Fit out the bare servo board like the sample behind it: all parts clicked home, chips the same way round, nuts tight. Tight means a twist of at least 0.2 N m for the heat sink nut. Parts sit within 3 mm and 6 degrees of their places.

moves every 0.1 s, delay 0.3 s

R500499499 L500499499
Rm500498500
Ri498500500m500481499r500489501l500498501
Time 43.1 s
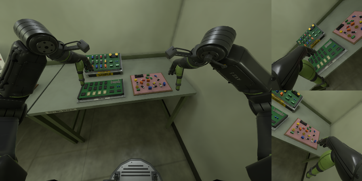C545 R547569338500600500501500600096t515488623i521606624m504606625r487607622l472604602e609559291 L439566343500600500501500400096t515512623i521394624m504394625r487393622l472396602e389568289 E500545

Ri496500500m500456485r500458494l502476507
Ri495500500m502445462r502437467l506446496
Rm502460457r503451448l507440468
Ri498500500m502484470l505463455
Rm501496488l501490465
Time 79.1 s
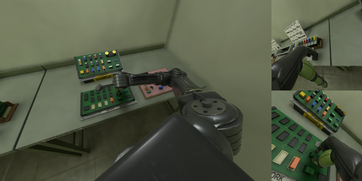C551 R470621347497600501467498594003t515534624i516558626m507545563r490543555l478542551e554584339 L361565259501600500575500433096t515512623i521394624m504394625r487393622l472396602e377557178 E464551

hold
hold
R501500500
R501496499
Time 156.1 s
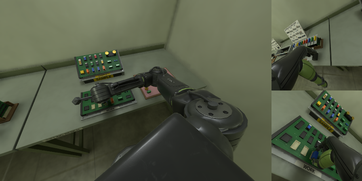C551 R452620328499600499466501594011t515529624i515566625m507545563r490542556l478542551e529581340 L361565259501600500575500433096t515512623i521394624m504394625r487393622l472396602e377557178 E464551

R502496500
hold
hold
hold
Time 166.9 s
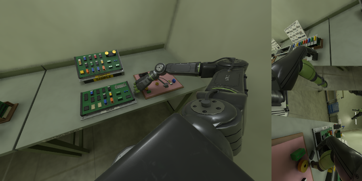C551 R503629359458584536433498426022t513522624i515574626m507543574r490540566l479539559e595560324 L361565259501600500575500433096t515512623i521394624m504394625r487393622l472396602e377557178 E464551

Rt502505500i501492499 L501499500
Rt502502500i501495499
Rt502506498i501492498m500500499r500500499l500500499
Rt503511497i502488497m500500497r500500497l501500497
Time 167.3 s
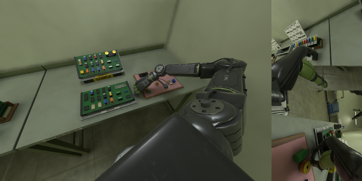C551 R503630359458584536433498426016t513525625i515569626m507543574r490540566l479539559e595560325 L361565259501600500575500433096t515512623i521394624m504394625r487393622l472396602e377557178 E464551

R501495500498500499500
R501484500497500497500m500500497r500500497l501501497
R500471502494500493500t501509498i501491498m500500497r500500497l501500497e498491504
R501461502489500488500t500506499i500494499m500500497l500500498
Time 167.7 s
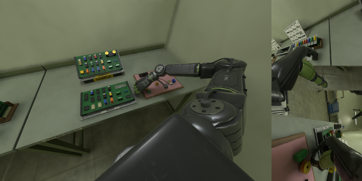C551 R503630358459584535433498426015t514526624i515568625m507543571r490540563l479539557e595560325 L361565259501600500575500433096t515512623i521394624m504394625r487393622l472396602e377557178 E464551

R509465503486500484500t500505499i500495499m500500497r500501497l500501498
R522479504485500482500m500501498
R530490506484500482500t500506499i501493499l500501499
R531496506483500483500t500507498i501492498m500501499r500501499
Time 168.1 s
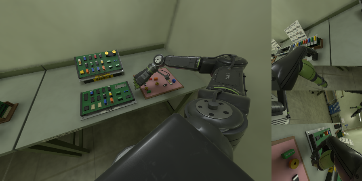C551 R506616359473594522433498426015t514525624i515568626m507543568r490540560l479539554e592557328 L361565259501600500575500433096t515512623i521394624m504394625r487393622l472396602e377557178 E464551

R531499506483500483500t500509498i501491498m500500498r500501498l500501499
R530500505484500482500t501510498i502490498m500500498
R530500505484500482500t501511498i502490498m500500498r500501498l500501498
R530500505484500482500m500501498
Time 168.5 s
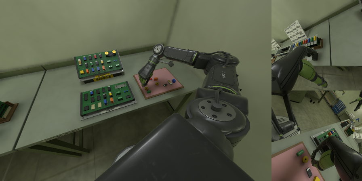C551 R520614360499600497432497427016t514525624i515567625m507544566r490542558l478541553e587558331 L361565259501600500575500433096t515512623i521394624m504394625r487393622l472396602e377557178 E464551

R531501505484499482500
R533502506484499482500
R528508505485500483500e475506512
R518518502487500486500e472503512
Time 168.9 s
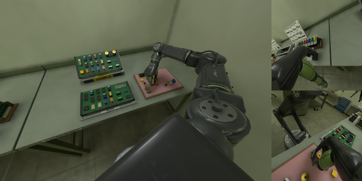C551 R534614362525593473431497428016t514526624i516567626m507545563r490543557l478542551e579560336 L361565259501600500575500433096t515512623i521394624m504394625r487393622l472396602e377557178 E464551

R511524501489499488500e467501512
R507524501492499490500t501507498i501493498e467503510
R503522500496500493500t500505499i500495499m500499501l500500501e474507507
R500515499498500497500m500499502r500500502l501499502
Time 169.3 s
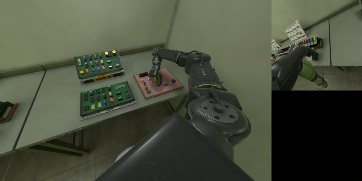C551 R544621363544578455431497428016t514526624i516567626m507545563r490543557l478542551e567562341 L361565259500600500575500433096t515512623i521394624m504394625r487393622l472396602e377557178 E464551

R500506499m500499503r500499502
Rt501505499m500500503r500499502l501499502
Rt500505499
Ri501495499
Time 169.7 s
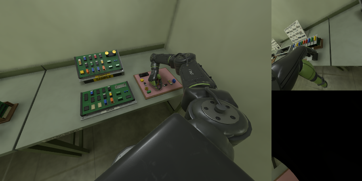C551 R545627363548573452431498428016t514525624i515568626m507544565r490542558l479541553e559565343 L361565259501600500575500433096t515512623i521394624m504394625r487393622l472396602e377557178 E464551

Rt500502500i500498500
Rt500499500i500501500m500500499r500500499l500500499
Rt500497500i500503500
Rt499495500i500504500
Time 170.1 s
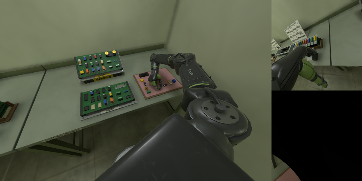C551 R544627363548573452431499428016t515525624i515568626m507544567r490542559l479540554e559565343 L361565259501600500575500433096t515512623i521394624m504394625r487393622l472396602e377557178 E464551

Rt500494500i500506500m500499503r500500502l500500502
Rt500494500i500503499m500499505r500500504l501498503
Rt500495500m499500506l501498503
Rt500496500m499500505r499500503l501499503
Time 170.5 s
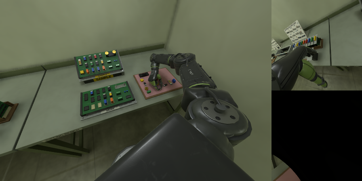C551 R544627363548573452431498428023t515520624i515574626m507544568r490541560l478540554e559565343 L361565259501600500575500433096t515512623i521394624m504394625r487393622l472396602e377557178 E464551

Rl500500502
Rm500500502r500500502l500500502
Rt499500500r500500502
Rl500500501
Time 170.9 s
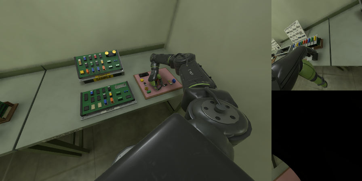C551 R545627363548573452431498428028t515516624i515574625m506543574r490541564l479539558e559565343 L361565259501600500575500433096t515512623i521394624m504394625r487393622l472396602e377557178 E464551

R501498499r500499501l500501501
R501497499t499501500r500499501
R500495499t500503500l500500501
R500492499e501493501
R501489499e501489502
R501486499500501500500t501500500i500501500e503488501
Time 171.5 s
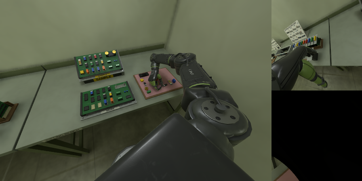C551 R544626363548573452431498428026t515518624i515574625m506543574r490540566l478539560e560564343 L361565259501600500575500433096t515512623i521394624m504394625r487393622l472396602e377557178 E464551

R502487499505508504500t500499500
R503490499511517510500
R505492498514524511500
R505493497515528510500
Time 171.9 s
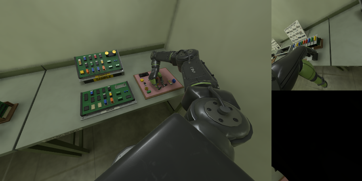C551 R545621363541578452425499434026t515518624i515575625m506543574r490540566l478539560e565558343 L361565259501600500575500433096t515512623i521394624m504394625r487393622l472396602e378557177 E464551

R504493497516531508500
R504493497517533506500
R503493497516536504500
R502494496514538502500
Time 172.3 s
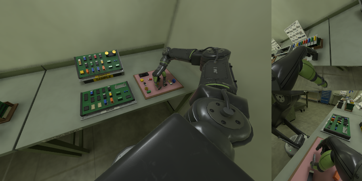C551 R545619363511592462404499471026t515518624i515575625m506543574r490540566l478539560e589554330 L361565259501600500575500433096t515512623i521394624m504394625r487393622l472396602e377557178 E464551

R502495496513539499500e537501447
R503496496511541498500e530502449
R502496497508539498500e523499456
R501497497505537498500e514490469
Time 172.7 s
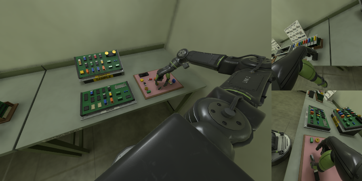C551 R545617362495598478402500520026t515518624i515575625m506543574r490540566l478539560e608552309 L361565259501600500575500433096t515512623i521394624m504394625r487393622l472396602e377557178 E464551

R500498498503534498500 Le500500500
R500497499502531499500e504483487
R501499498500530500500
R501499498500530501500
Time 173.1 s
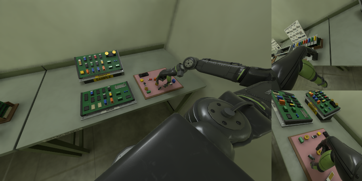C551 R546617362490599492428499569026t515518624i515575625m506543574r490540566l478539560e615550294 L360565259500600500575500433096t515512623i521394624m504394625r487393622l472396602e377557178 E464551

R500499499500531502500
R501499500499533503500e502511498
R502500500499535506500
R502500499500537508500
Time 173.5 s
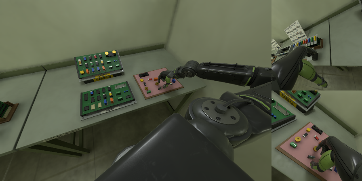C551 R546617361485599498471498596026t515518624i515575625m506543574r490540566l478539560e616547291 L361565259500600500575500433096t515512623i521394624m504394625r487393622l472396602e377557178 E464551

R502501498501536509500
R502502498503535511500
R502503498504532513500e497509506
R502503497506529513500
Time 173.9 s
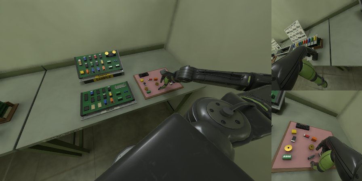C551 R547617361474596510525497597027t515518624i515575625m506543574r490540566l478539560e616552292 L361565259500600500575500433096t515512623i521394624m504394625r487393622l472396602e377557178 E464551

R501503497508526513500
R501503498509522512500
R500502499506513508500
R500501499
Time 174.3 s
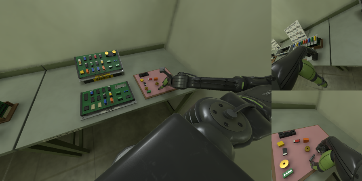C551 R547618361465589530560497580027t515518624i515575625m506543574r490540566l478539560e615554295 L361565259501600500575500433096t515512623i521394624m504394625r487393622l472396602e377557178 E464551

hold
hold
hold
hold
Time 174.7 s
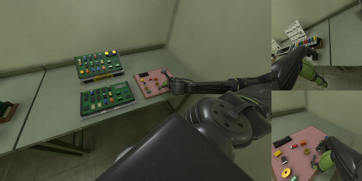C551 R547618361463585538569497572027t515518624i515575625m506543574r490540566l478539560e614555297 L361565259500600500575500433096t515512623i521394624m504394625r487393622l472396602e377557178 E464551

R500500501
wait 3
R498508501499505500500
R497516501499508500500
R498518501500506499500
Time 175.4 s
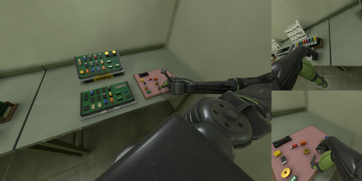C551 R547619361463585538569497572027t515518624i515575625m506543574r490540566l478539560e614555297 L361565259500600500575500433096t515512623i521394624m504394625r487393622l472396602e377557178 E464551

R499517500t500505500i500496500
R500511500
hold
R501501499t500504500i500496500
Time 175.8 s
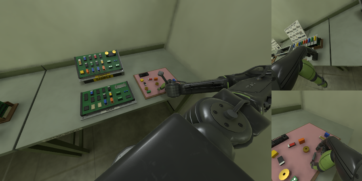C551 R547626361467585541574497567025t515519624i515575625m506543574r490540566l478539560e610555307 L361565259501600500575500433096t515512623i521394624m504394625r487393622l472396602e377557178 E464551

hold
Rt499504500i500496500
Rt499504500i500496500
R500500501499500500500
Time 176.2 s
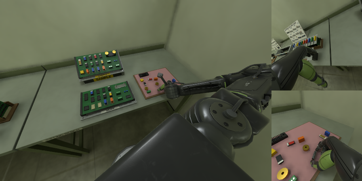C551 R547627361467585541574497567019t516523624i515570625m506543574r490540566l478539560e609555307 L361565259501600500575500433096t515512623i521394624m504394625r487393622l472396602e377557178 E464551

R500494501498500498500t499503499i500498499
R500487501496500496500t499507498i501494498m500500498r500500498l501501498
R498486502491500491500i501494499m500500497r500500497
R498489502486500486500t500503500i500497500m500500497r500500497l501500497
R497492503484499485500m500500497r500500497l500500498
